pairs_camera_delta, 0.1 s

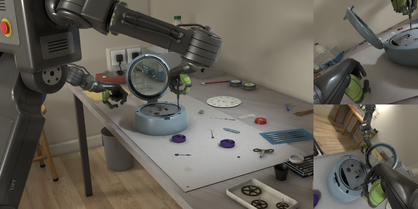R 76 -35 1404, -1 90 44, -76 -29 58, 0, tips 18 36 106, 19 53 108, 6 45 63, -10 43 56, -22 42 51. L -149 9 1599, 41 87 29, -78 50 -39, 3, tips 17 -34 107, 18 -60 107, 6 -43 74, -10 -40 66, -21 -39 59. Base. Camera 554, -4 -94 -33

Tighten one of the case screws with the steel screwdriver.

R: position x=+1 y=+2 z=+0 rotation rx=+1.0 ry=+17.8 rz=+6.5 thumb thumb_x=+2 thumb_y=+11 thumb_z=-6 index index_x=+3 index_y=-12 index_z=-7 middle middle_x=+0 middle_y=+0 middle_z=+0 ring ring_x=+0 ring_y=+0 ring_z=+0 little little_x=+0 little_y=+0 little_z=+0 | L: position x=+0 y=+0 z=+0 grip=+1 thumb thumb_x=+0 thumb_y=+0 thumb_z=+0 index index_x=+0 index_y=+0 index_z=+0 middle middle_x=+0 middle_y=+0 middle_z=-1 ring ring_x=+0 ring_y=+0 ring_z=+0 little little_x=+0 little_y=+0 little_z=+0 | base forward=+0 left=+0 turn_left=+0.0
